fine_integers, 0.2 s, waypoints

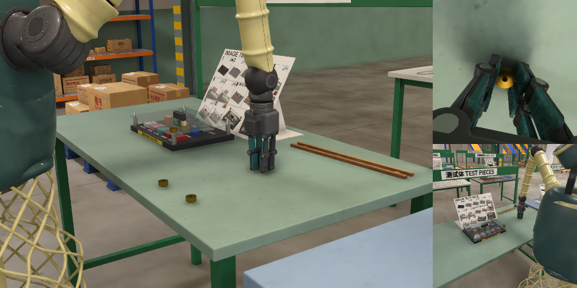R 412 -590 21, 0 0 -100, -30 -95 0, 22. Base. Camera -847 -1113 466, 85 45 -27, 46 -89 -3
41192,-59040,2116,31016,-4776,57,2165,0,0,0

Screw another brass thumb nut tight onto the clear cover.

41174,-59015,2755,31021,-4777,54,49,15,3,1
